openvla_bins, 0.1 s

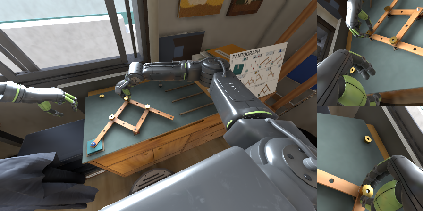R -188 -45 614, 0 62 78, -87 -39 31, 18, tips 15 27 124, 23 60 125, 6 60 125, -10 42 56, -22 41 51. L -396 24 458, 0 63 78, -75 52 -41, 36, tips 14 -22 124, 23 -73 126, 6 -72 125, -10 -40 66, -21 -39 60. Base. Head -21 51. Camera 506, 0 -63 -78

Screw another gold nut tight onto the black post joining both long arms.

128 128 128 128 130 130 6 128 128 128 128 128 128 128 128 128 128 128 128 128 128 128 128 128 128 128 128 128 95 128 128 128 128 128 128 128 128 128 128 128 128 128 128 128 128 128 128 128 128
